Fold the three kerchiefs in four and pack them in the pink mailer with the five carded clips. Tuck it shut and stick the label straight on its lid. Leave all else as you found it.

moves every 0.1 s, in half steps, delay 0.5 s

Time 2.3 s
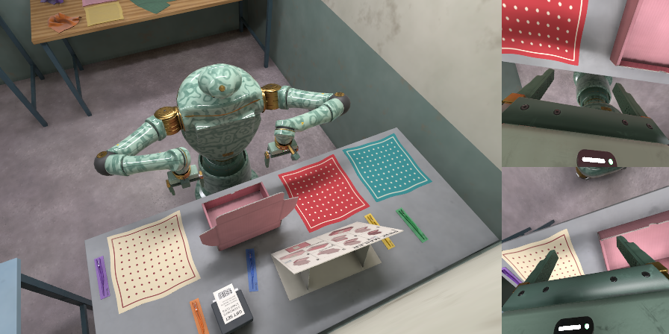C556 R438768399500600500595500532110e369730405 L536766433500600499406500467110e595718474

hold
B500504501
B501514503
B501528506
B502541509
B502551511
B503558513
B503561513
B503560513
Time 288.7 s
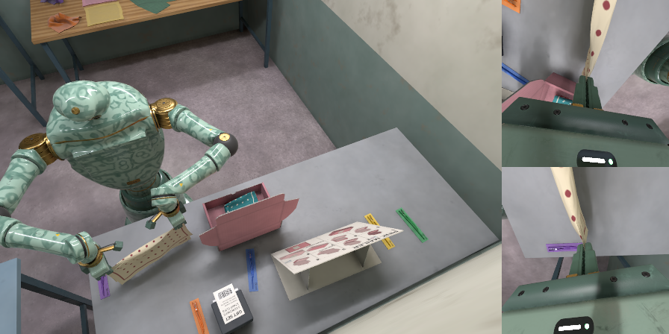C556 R380766315504600494561493421002e309708338 L437766359505600494439508579002e480715417

R543500471495486496500 L512500498498486496500
R541500474495486496500 L511500499498486496500
R535500477496486497500 L509500500496486497500
R527502482496486497500 L508500498496486497500
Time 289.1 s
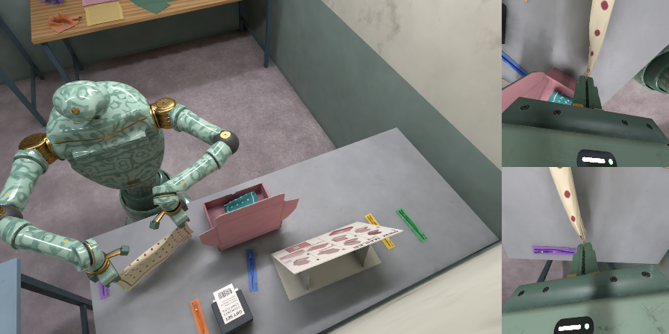C556 R389766308507599493569490428002e317709339 L439766359507599492431511572002e481714418

R519504488496488497500 L506502499496488497500
R509506495498492496500 L500508500499492498500
R498512501499494498500 L496514505500494500500
R490518507 L490520507
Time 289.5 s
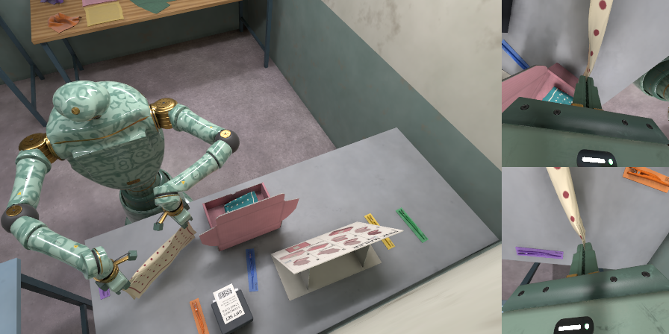C556 R397766302510599491575487436002e328711341 L442766358511599492424513564002e481713419

R487524509 L486522512
R483522511499500498500 L482522514499500498500
R481520515 L481520515
R477518516 L479518515
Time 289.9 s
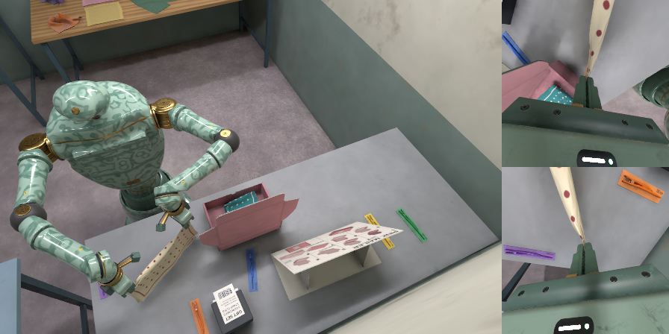C556 R401768300513599491580484442002e332712342 L442768358512599491420515558002e481713419

R477518516 L477518516499500498500
R477518516499500498500 L477518516e496514493
R477518516 L477518516
R477520516499500498500 L477520516499500498500
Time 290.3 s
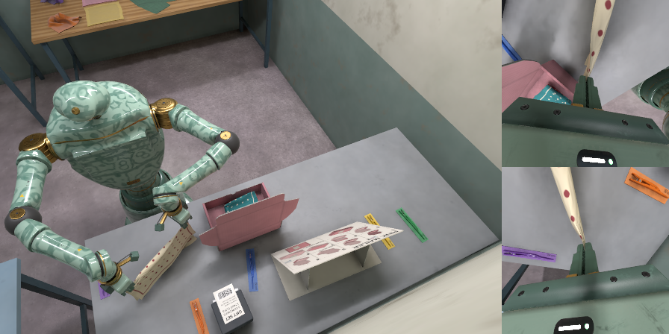C556 R398772302513599490580484443002e328714340 L440772360513599490420516557002e481715419

R476522515499500498500 L478522518
R476524515499500498500 L478524518499500498500
R477524516499500498500 L479524515499500498500
R479524515499500498500 L479526515499500498500
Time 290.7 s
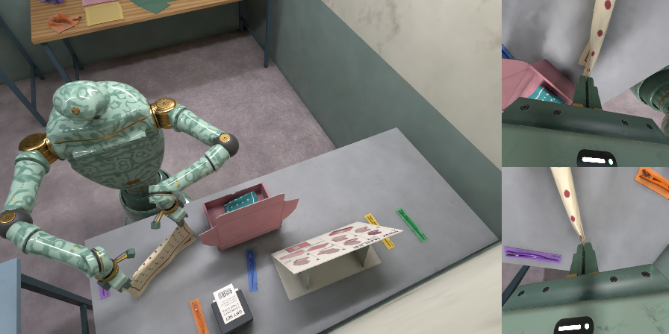C556 R393776305514598490580483443002e321715338 L435776364514598490420517557002e481716418

R479526515498500496500 L479526515499500498500
R479526515 L477526516499500498500
R476526515499500498500 L478526518499500498500
R478526514499500498500 L479526515496500497500
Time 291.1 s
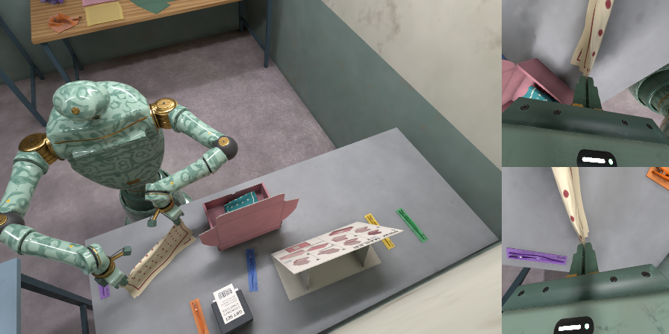C556 R388782309515598489580481443002e312718337 L430782367516598489420519557002e479719415

R479526515 L479524515
R478524514497500499500 L479524515499500498500
R481524515496500497500 L481524515499500498500
R481524515 L481524515498500496500
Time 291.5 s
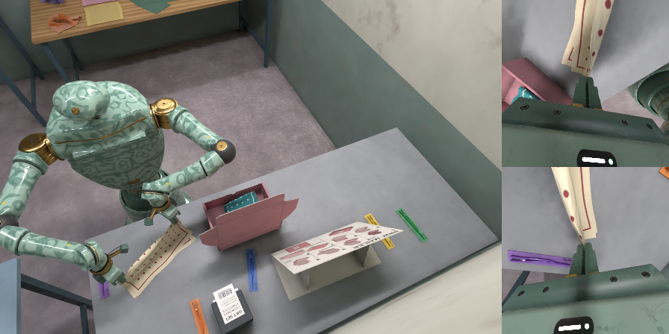C556 R383787312517598488579479443002e306721337 L425787371517598488420521557002e478722413

R481524515499500498500 L481524516
R480524513499500498500 L479524515499500498500
R481524515498500496500 L481524515499500498500
R480524513 L481524515498500496500
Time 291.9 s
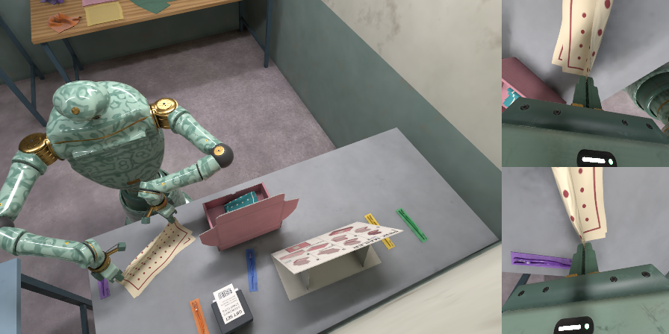C556 R380792315518597486579477443002e302723337 L421792373518597487421522557002e476724411

R480522513498498496500 L482522514
R481520512 L482520514499500498500
R484518513499500498500 L484518513499500498500
R485516510 L486516512
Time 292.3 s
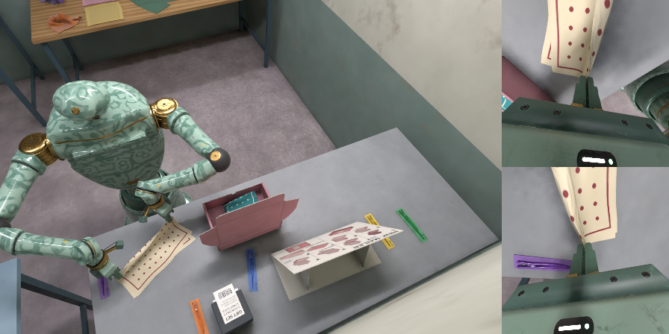C556 R375798318520597485578475443002e296727338 L417798377520597485421525556002e472728407

R485516510499500498500 L488514511499500498500
R487512509 L488512511
R488510508 L488510508
L494506505
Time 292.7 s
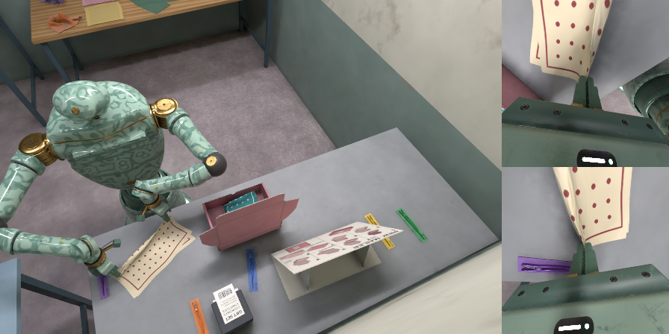C556 R372802321522596485579473444002e292729338 L413802379521596485422526556002e469730405

hold
hold
hold
R498500501500500500512 L498500501500500500512
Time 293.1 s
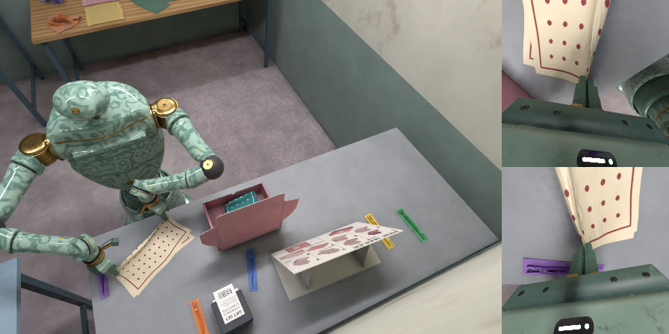C556 R369805323523596484578472444002e288731339 L410805381522596484422528556002e466732403

R496500502500500500527 L497498504500500500527
R495498503 L496496505
R495494503498500501506 L495492503500500500507
R495482503502500504500 L495484503502500504500
R493472504506500508507 L494472505504500507507
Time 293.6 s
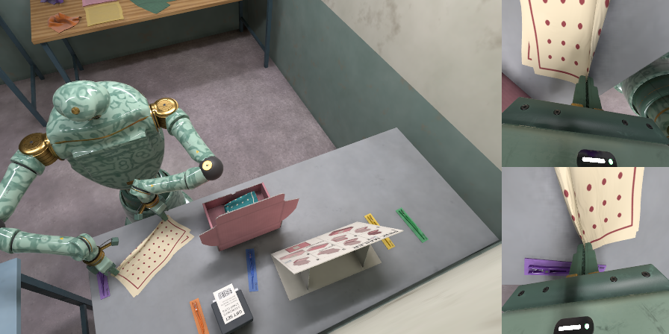C556 R368805323523596484578472444002e288731339 L410805381522596484422527556004e466732402

R494458505507500510500 L494458505507500510500e514480511
R494450505506502511504 L494450505507502510504
R497452506507508510500 L496454502507508510500
R497462508508516507503 L499462498507514510500
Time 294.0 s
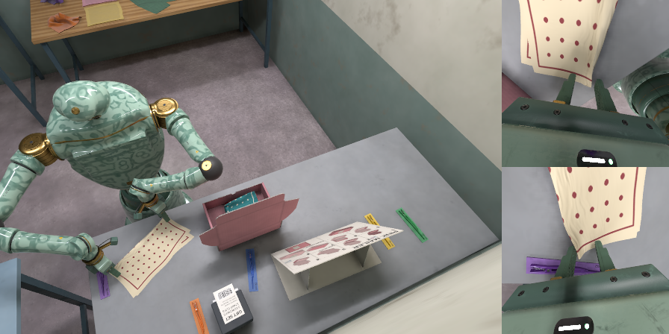C556 R367804324522596484578473444036e287730339 L409804382522596484422527556036e466731402

R502468508509524504500 L507468487506522508500
R505470509511528503500 L513472477504528507505
R508472512511530503500 L521472467505532509500
R511474512508530503505 L530474458505532509503
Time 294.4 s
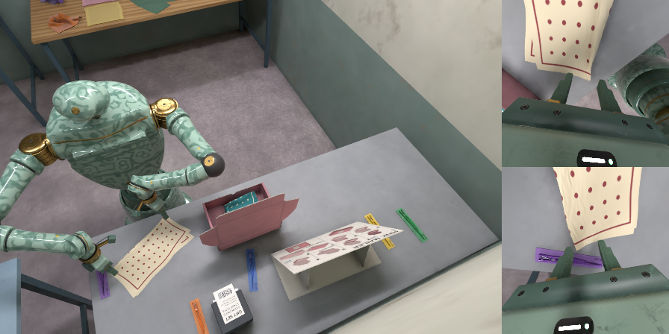C556 R366795325516598488579480442047e289724339 L408795383515598488421519558047e469726404

R516476514508530503500 L538476447505530509500
R519478515508530503503 L543478440504530507500
R524480517510530502500 L548480432504532507500
R525482518510530502500 L555484424504532507505e503518505
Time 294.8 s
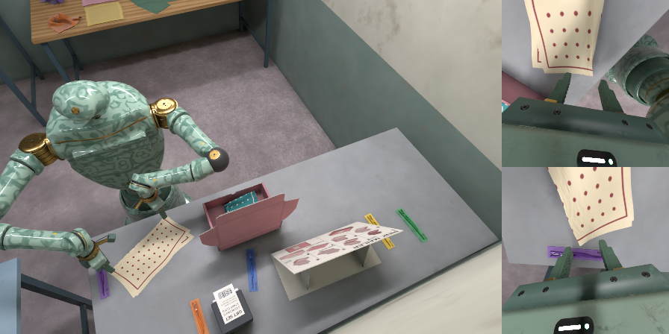C556 R366789326512599492570486430050e291721338 L409789381509599490429513569052e472725408

R528488519508530503500 L561486417504530507500e495522496
R527492518508528503500 L560490420504528507500e489518488
R518496513505518502500 L540496446502520504500e490508489
R507498505502506499503
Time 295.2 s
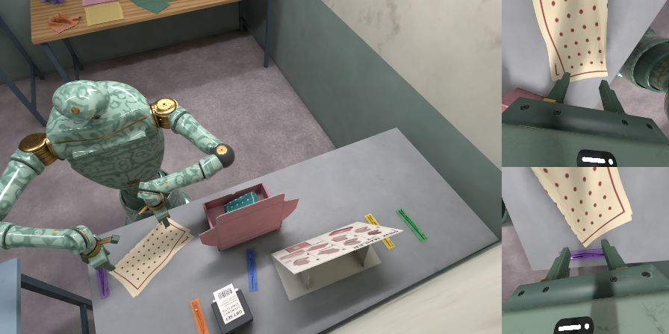C556 R370784329508600497551493414058e296719338 L418784368500600493448505585055e477727413

L499498498
hold
hold
hold
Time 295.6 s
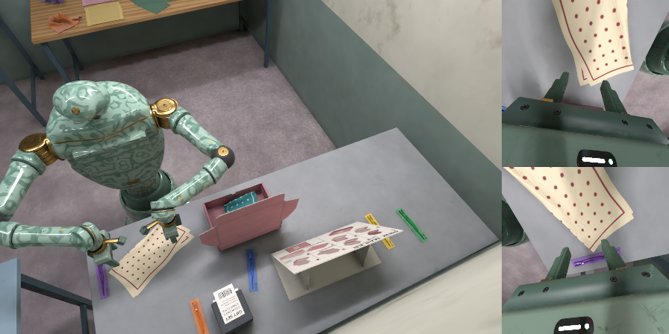C556 R375781333507600501534499406058e301719337 L429781354494600498465500594060e476730412

hold
hold
hold
R499498498
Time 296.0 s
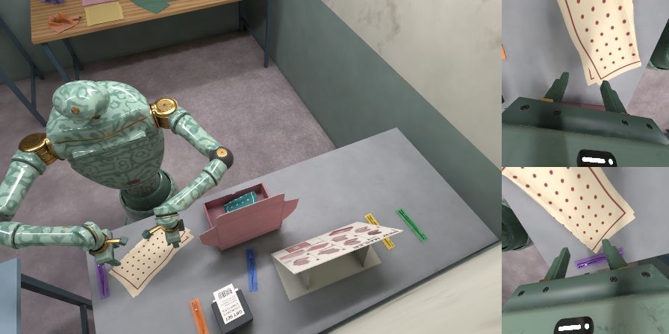C556 R376781333507600502531500405061e302720337 L431781351493600498469500595060e476730411

L499500498
hold
R498500501
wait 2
R505506518500512496500 L489506492500512500503
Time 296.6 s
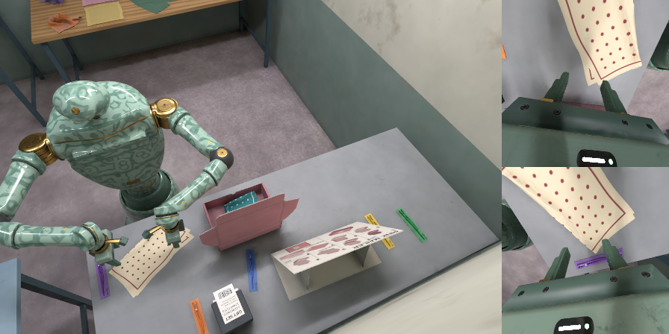C556 R376781333507600502532500405061e302719337 L431781351494600498469500595060e476730411

R509512536502524490504 L482512482499522498505
R511514544503528487500 L477514478499528498500
R512516541503528489505 L477514478499530498500
R512516537501528488500 L476516481499530498500
R513518534501530488500 L479518481501528497505
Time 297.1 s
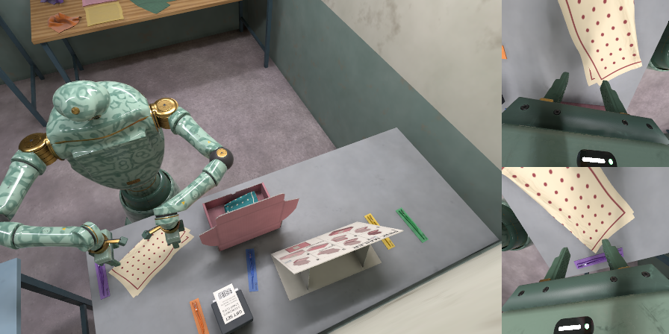C556 R376781333507600502532500405061e301719337 L431781351494600498469500595060e475730411

R513518529503530487500 L480518483501528497500
R515518524503528487500 L481518485499528498500
R516518519501526488500 L482518487497528499500
R517518516500526491503 L481518490499526498500
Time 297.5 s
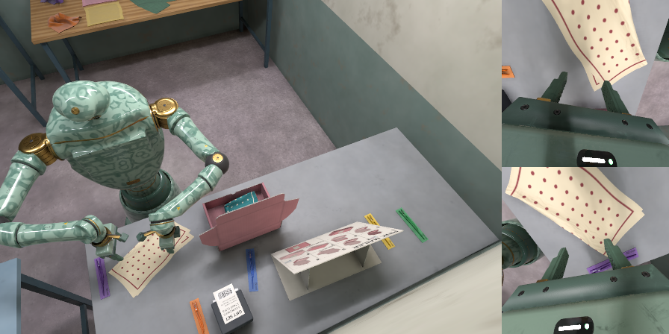C556 R378784341514599501514499401067e299724337 L427784347494600499487500599065e471732407

R519520515498526492500 L481518490499524498500
R518522513498526492500 L479522490499526498500
R517522511498524492500 L482522491497526499500
R517522511498524492500 L482522491497524499500
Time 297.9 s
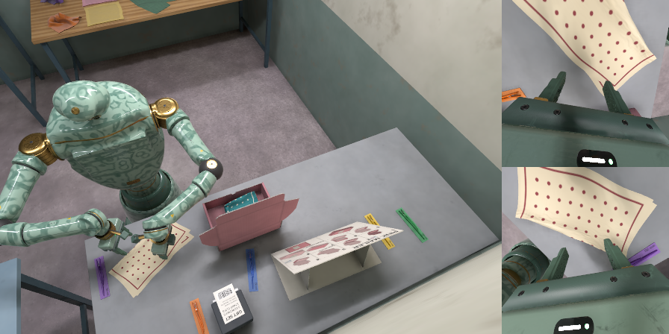C556 R382788347523597497490500401067e298732338 L422789343496600501510500599070e464737402

R515522508498526492500 L487522493499524498500
R512524505498524492500 L490524494499524498500
R505524502497518495500 L494526497499518498500
R503524501498512496500 L497526499500512500500
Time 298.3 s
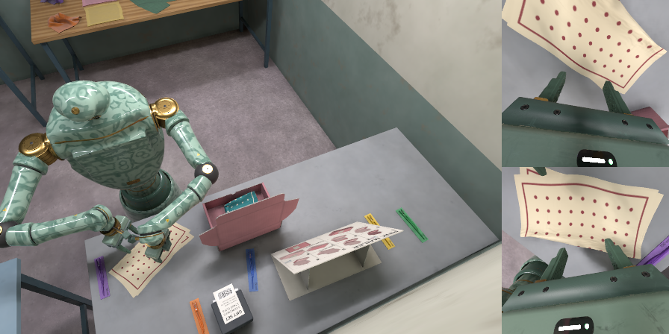C556 R385792349527596492473499404070e300736338 L418792341497600501526500597070e461739400

R501524502 L500528500
R500524500499502498500 L498528501
R498516501 L500518500
hold
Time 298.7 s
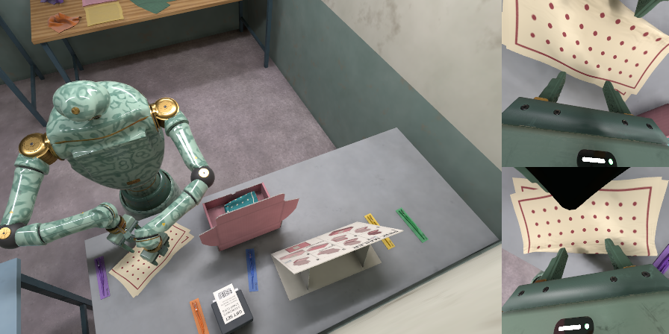C556 R388797351531594485457500410070e303741339 L416797339498600501543500590070e457743398

hold
hold
R502510499 L499510503
R502520499 L499518503
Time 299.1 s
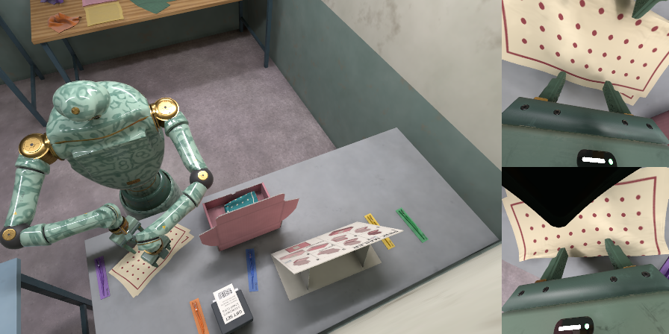C556 R388802351531593483452500412070e303745340 L415803339498600501548500588070e455747399

R502522499 L499520503
R500518500 L498516501
R500512500 L498512501
R500508500500500500497 L500510500
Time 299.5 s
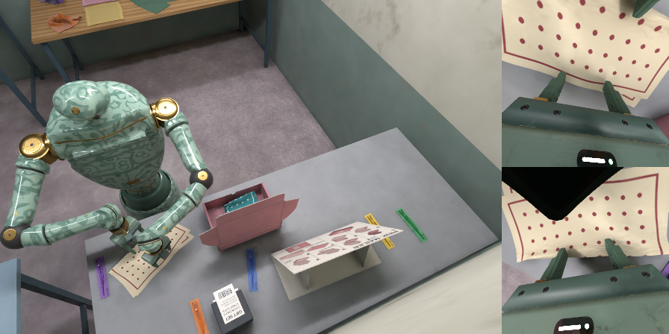C556 R388803351532593483452500413070e303745340 L415804339498600501548500588070e455747399

hold
hold
hold
hold
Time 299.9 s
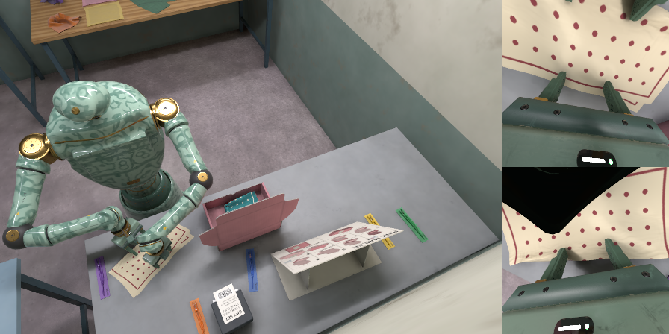C556 R388808351531593483452500413070e303748341 L415808339498600501548500588070e455749400

hold
R500504500500500500490 L500504500500500500490
L500504500500500500490
R498504501503500501497 L501504502500500500494
hold
R500504500500500500500
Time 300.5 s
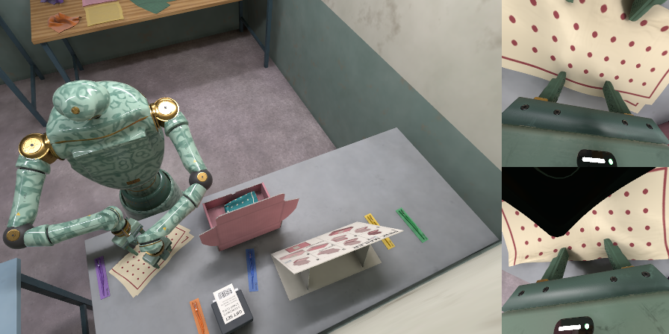C556 R389808351531593482452500412067e303748341 L415808339499600501548500588070e454750400

hold
hold
hold
hold
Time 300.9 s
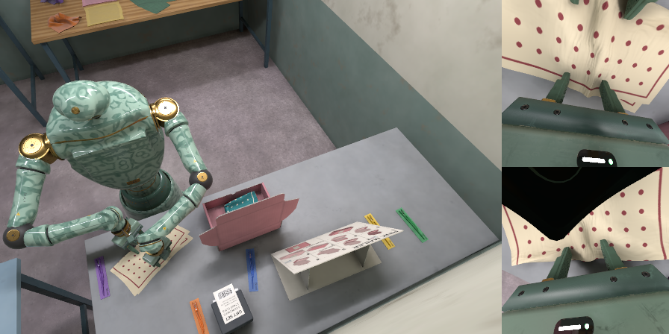C556 R389808351531593483452500412054e303748341 L415808339499600501548500588056e454750400

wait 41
R500504500501500502490 L500504500500500500490
R500504500501500502490 L500504500500500500490
R500504500502500499490 L500504500501500502490
hold
hold
L501506502500500500496
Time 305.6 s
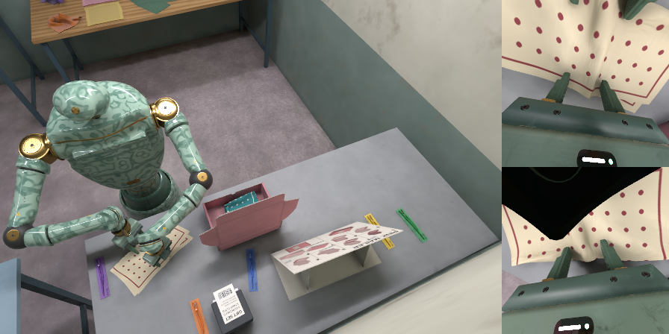C556 R389808351532593482452499412054e303748341 L415808339499600501548500588056e455750400

R498504501501500502496
hold
R500504500500500500497
hold
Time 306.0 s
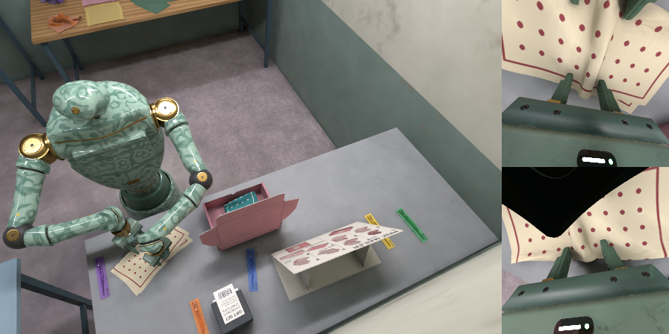C556 R389808351532593482452500412047e303748341 L415808339498600501548500588046e454750400

R500504500500500500490 L500504500500500500490
R500504500501500502490 L500504500500500500490
R500504500503500501497 L500504500500500500496
hold
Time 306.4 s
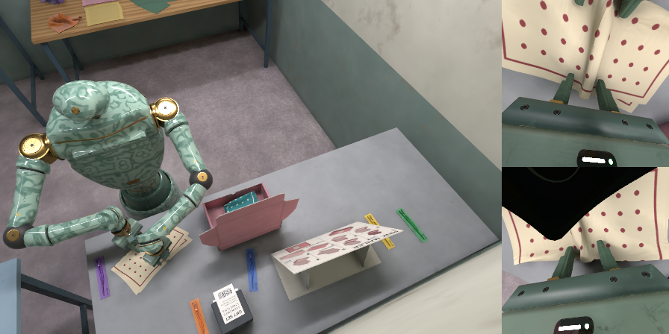C556 R389808351531593482452499412040e303748341 L415808339499600501548500588042e455750400

R498504501500500500500
hold
R500504500500500500490 L501504502501500502490
R500504500500500500490 L501504502501500502490
